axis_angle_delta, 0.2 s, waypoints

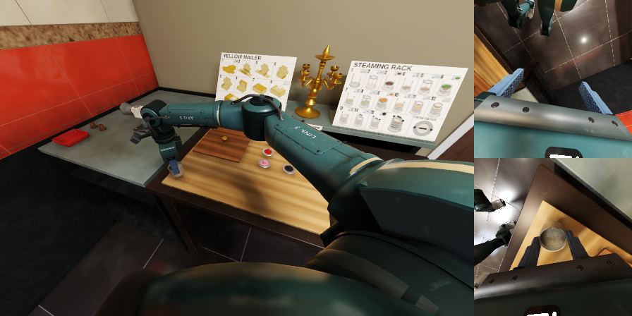R 580 -51 68, 0 1 -100, 99 -11 0, 51. L 263 235 419, 0 0 -100, 0 100 0, 110. Base. Head -30 42. Camera 102 -42 482, 64 -37 -67, -50 -87 0

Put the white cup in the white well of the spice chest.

right position: -1.3 -1.4 4.2; rotation: 0.52 0.35 -0.78 0.1; gripper: 4.0
left position: 0.0 0.0 0.0
base: 0.0 0.0 0.0
head: 0.1 0.0
